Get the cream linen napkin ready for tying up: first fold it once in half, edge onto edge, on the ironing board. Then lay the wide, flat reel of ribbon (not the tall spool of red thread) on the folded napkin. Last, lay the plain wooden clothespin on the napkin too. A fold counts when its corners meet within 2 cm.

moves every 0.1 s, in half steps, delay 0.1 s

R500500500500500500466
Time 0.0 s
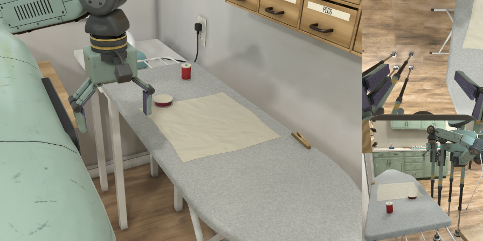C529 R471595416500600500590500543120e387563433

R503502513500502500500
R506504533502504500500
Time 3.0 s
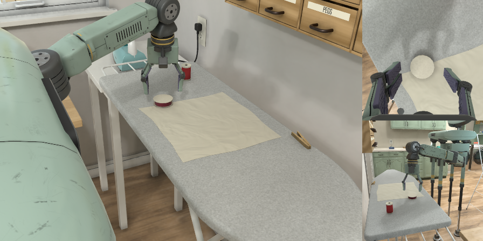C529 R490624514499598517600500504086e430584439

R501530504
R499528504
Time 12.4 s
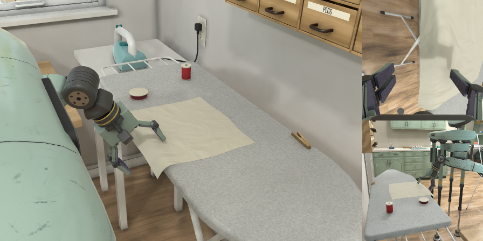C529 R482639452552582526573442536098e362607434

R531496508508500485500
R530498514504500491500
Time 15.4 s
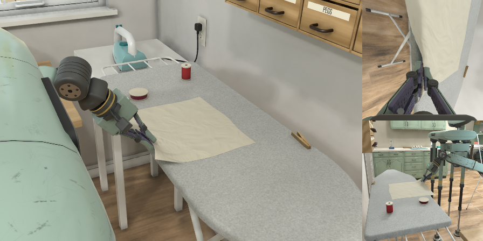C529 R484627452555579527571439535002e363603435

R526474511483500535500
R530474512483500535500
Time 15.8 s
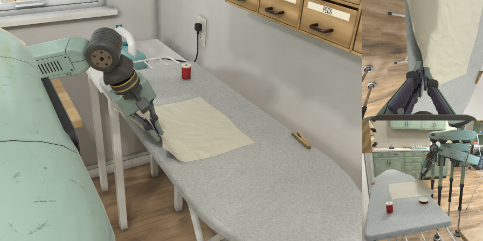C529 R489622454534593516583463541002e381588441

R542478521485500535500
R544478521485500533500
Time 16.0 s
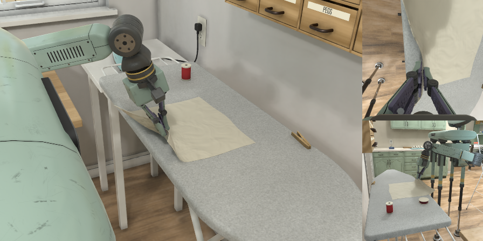C529 R494620456522597510587476543002e393583442

R553478526487498528500
R561480530490498522500
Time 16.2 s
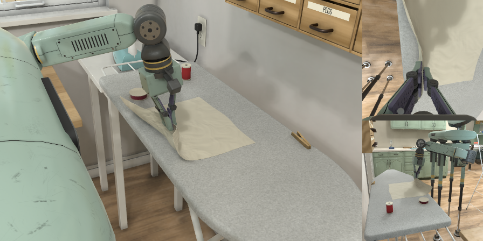C529 R499617459511599505589488544002e406579442

R564484531494500515500
R564488531498500508500
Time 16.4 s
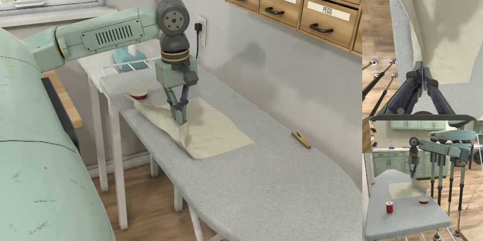C529 R506615462505600502590495544002e418577440

R562498532
R562508532503500497500
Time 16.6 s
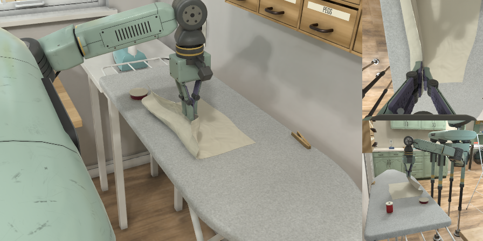C529 R512615465503600501590497544002e427577438

R560518532505500495500
R560526532
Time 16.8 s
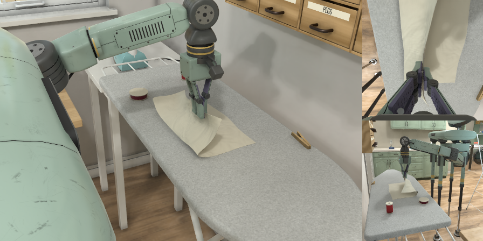C529 R519616468505600502590495544002e434578437

R556534531503500497500
R553542528
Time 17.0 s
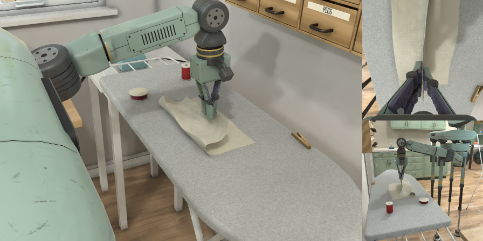C529 R525619471505600502590494544002e441580434

R545546526
R538546520
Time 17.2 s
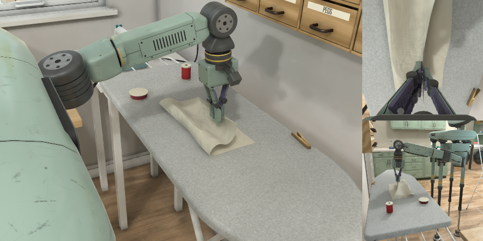C529 R530624473506600502590494544002e448582432

R525540515
R516532510502498499512
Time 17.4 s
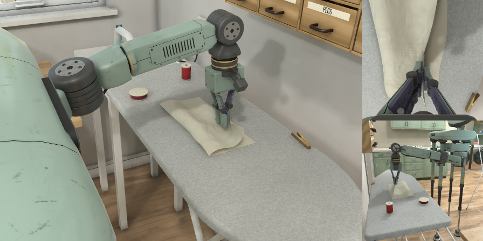C529 R532628475506600503590494544002e451585430

R509520506
R503516503500500500525
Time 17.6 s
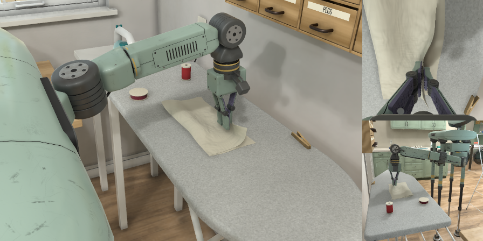C529 R534630475506600503589493545007e452586430

R501500504
R500492500500500500528
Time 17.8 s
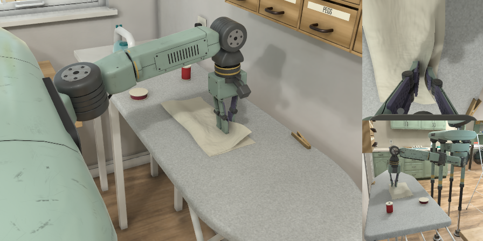C529 R534630476506600503589493544022e453586430

R502492500
R502488500500500500525
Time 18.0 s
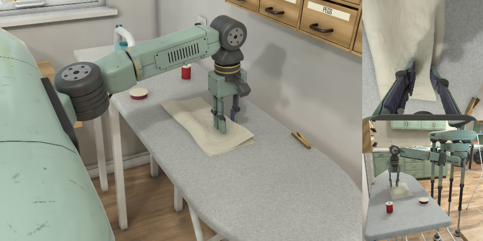C529 R534629476506600503589493544040e453586429

R502478500
R500468500500500500521
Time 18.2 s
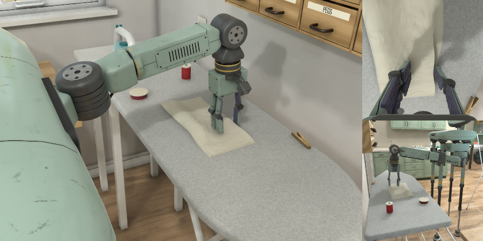C529 R534627476506600503589493545056e454585428

R497460497
R491454496
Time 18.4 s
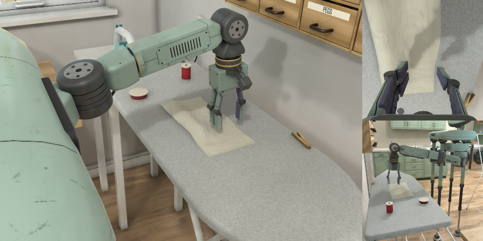C529 R534623476506600503589493545066e455583427

R493468496
R496486499
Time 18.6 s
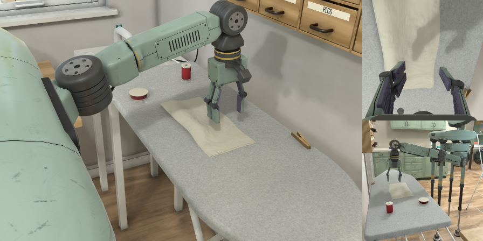C529 R533619475506600503589493544070e455581427

hold
hold
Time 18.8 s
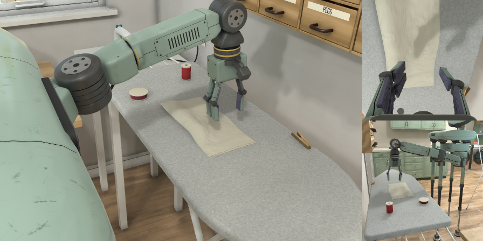C529 R533619475506600503589493544070e455580427

R485492511
R467484525500502500516
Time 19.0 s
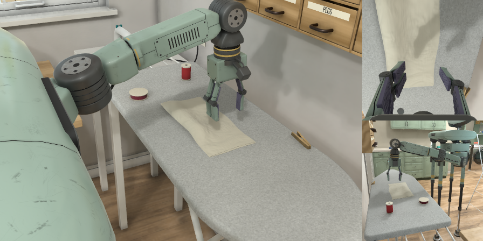C529 R532619476506600503589493544070e454580427

R443478545502504500500
R428480556505510503500
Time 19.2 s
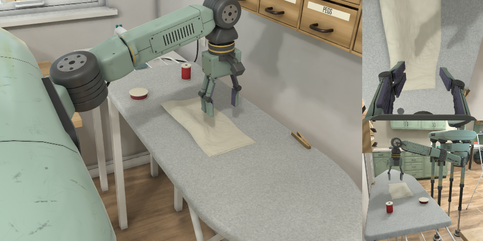C529 R526616480506600504590493543076e450579429

R417482566507512506500
R412484571505512505500
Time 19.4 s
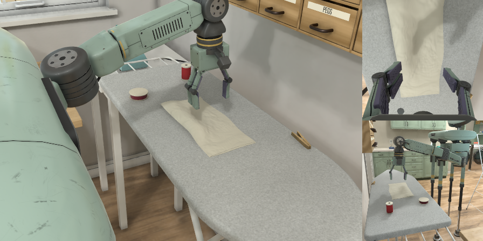C529 R518614487504600506592494539086e445578432

R410488572505512505500
R407492574507512506500
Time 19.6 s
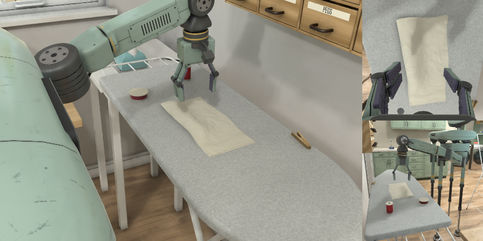C529 R508613494503600507594495535086e441577434

R412500571507512506500
R410506572507512506500
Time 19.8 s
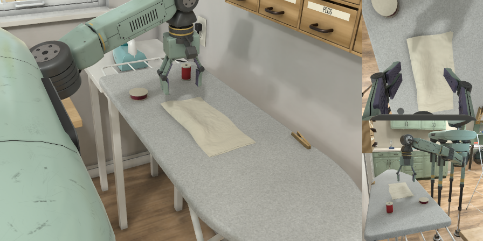C529 R499613502501600510595496530086e436577435

R412512573507514506500
R412516573507514506500
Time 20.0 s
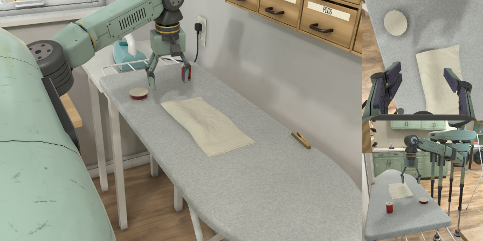C529 R490614509500599512597497526086e432577437

R415516567507512506500
R422514563507512506500
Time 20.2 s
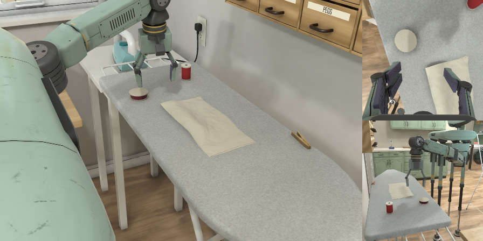C529 R481616516499599514598498521086e429578438

R438510550507510504500
R461508533505506503500
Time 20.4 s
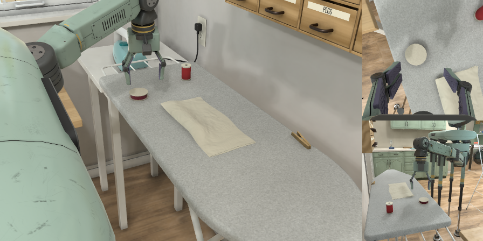C529 R474617522498599516599499517086e427579439

R479504517
hold
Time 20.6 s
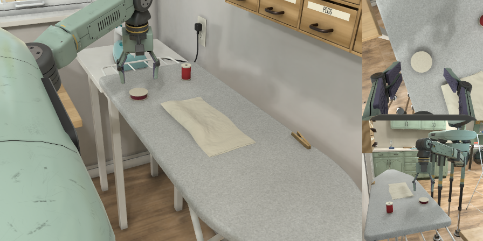C529 R471617524497598517599500516086e427580439

R500500500500500500500
hold
R500504500
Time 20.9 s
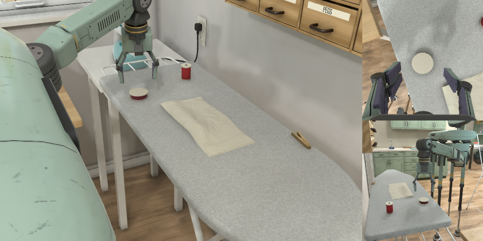C529 R471617524497598517599500516086e427580439

R500516502
R500530506
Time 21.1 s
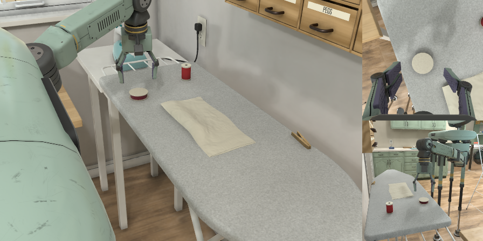C529 R471618524497598517599500516086e426580439

R500536506
R500536506
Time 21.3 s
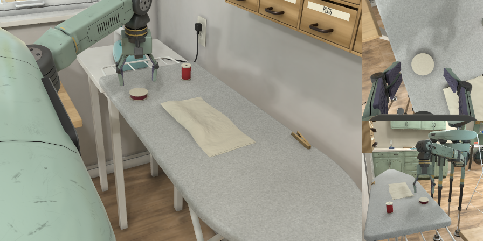C529 R471621525497598517599500516086e426582440

R499534506
R499532506
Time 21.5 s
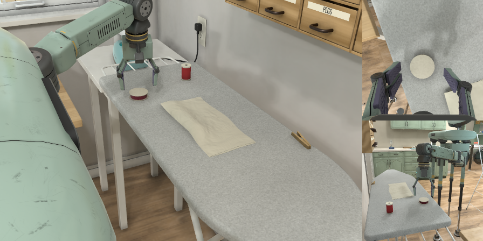C529 R471625526497598517599500516086e425584441

R501530504
R499524504
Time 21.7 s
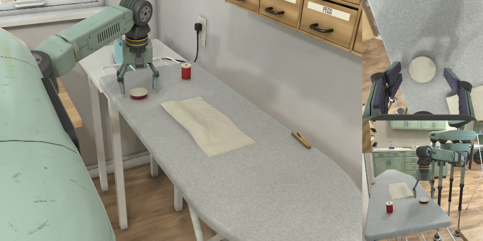C529 R471628526497598517599500516086e424585441

R500514502
R500506502
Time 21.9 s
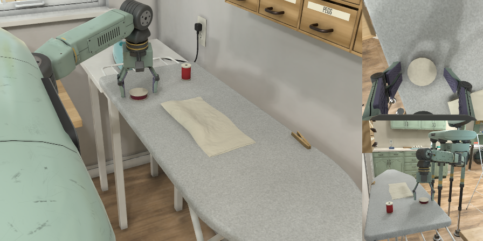C529 R471631526497598517599500516086e424586442

hold
R500498500500500500464
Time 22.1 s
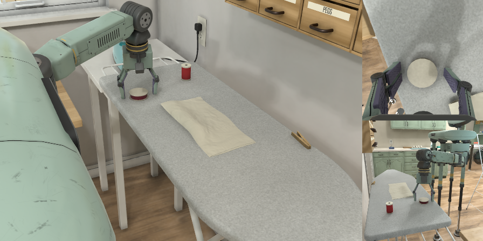C529 R471631527497598517599500516086e424586442

R500498500
hold
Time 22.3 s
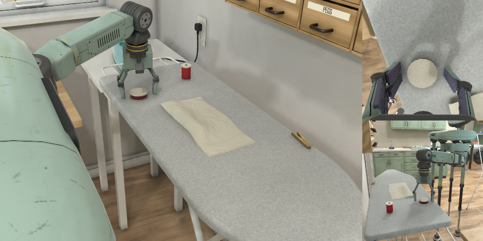C529 R471631527497598517599500516082e424586442

hold
hold
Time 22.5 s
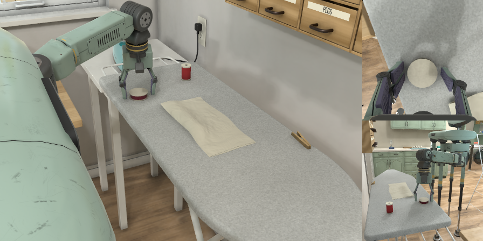C529 R471631527497598517599500516067e424586441

hold
hold
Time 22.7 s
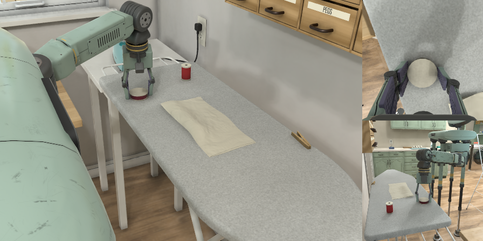C529 R471631527497598517599500516058e424586441

hold
hold
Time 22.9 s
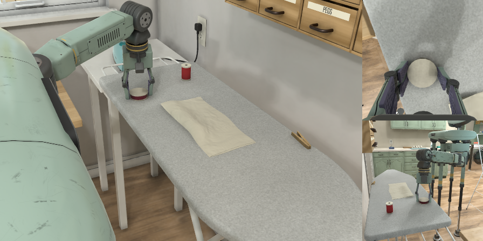C529 R471631527497598517599500516058e424586441

hold
hold
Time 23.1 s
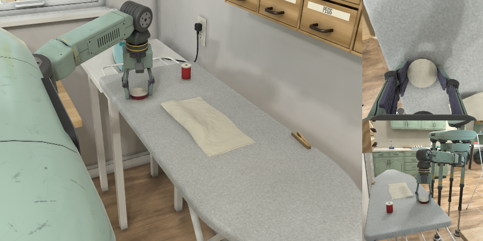C529 R471631527497598517599500516058e424586442

R500492498
R501480496
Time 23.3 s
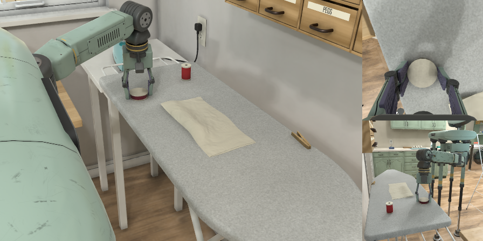C529 R471631526497598517599500516058e424586441

R501462494
R502456492
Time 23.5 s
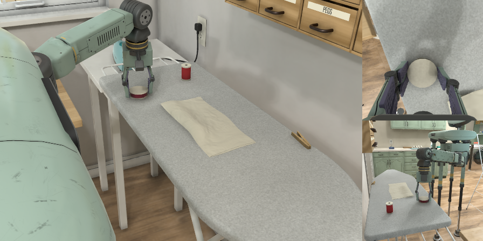C529 R471627526497598517599500516058e425584441

R501470494
R500488498
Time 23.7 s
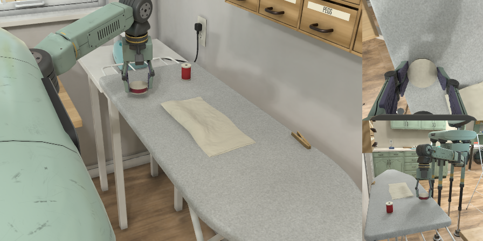C529 R471623525497598517599500516058e425582440

hold
hold
R515492489
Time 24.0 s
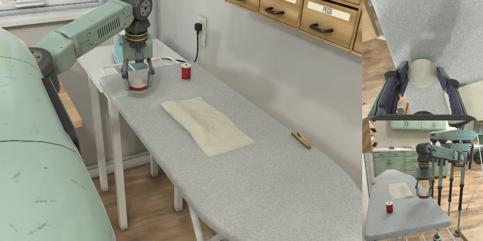C529 R471623525497598517599500516058e426582440

R533486477
R557482463
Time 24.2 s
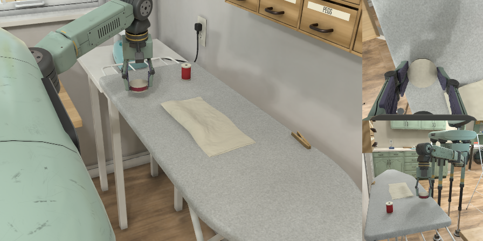C529 R473622524497598517599500516058e426581440

R574484453
R588490446
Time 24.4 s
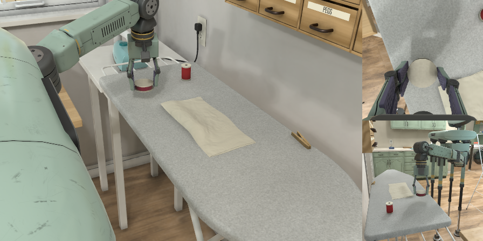C529 R480620520497598517599500516058e429580439

R593496441
R591500442
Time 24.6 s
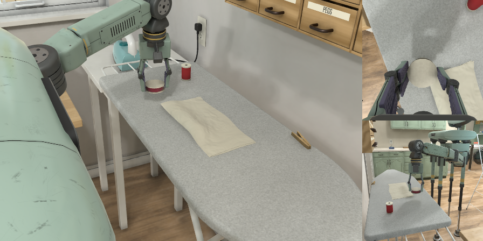C529 R489619514497598517599500516058e433580437

R591502441
R586510443
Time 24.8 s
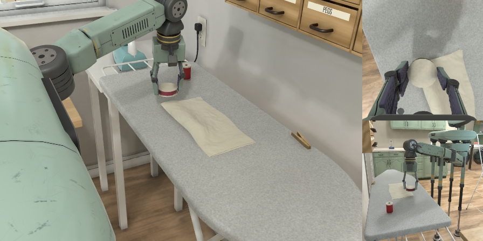C529 R499619508497598517599500516058e439580435

R581522448
R556536465
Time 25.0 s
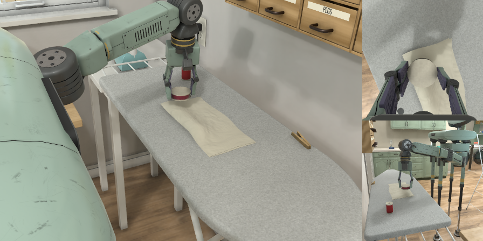C529 R507621502497598517599500516058e444581433

R530542481
R507538496
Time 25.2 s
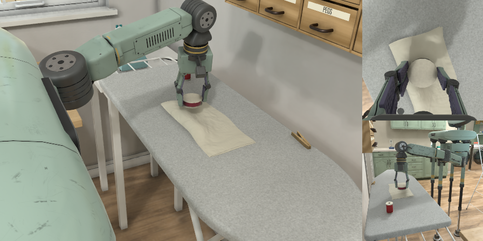C529 R513625498497598517599500516058e445583433

R502532500500500500511
R500518500
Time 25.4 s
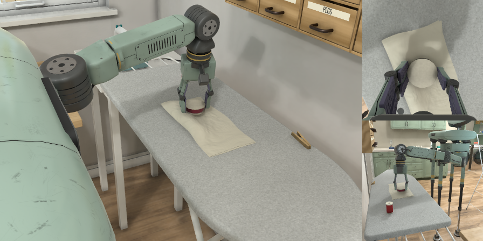C529 R513629498497598517599500516058e444584434

hold
hold
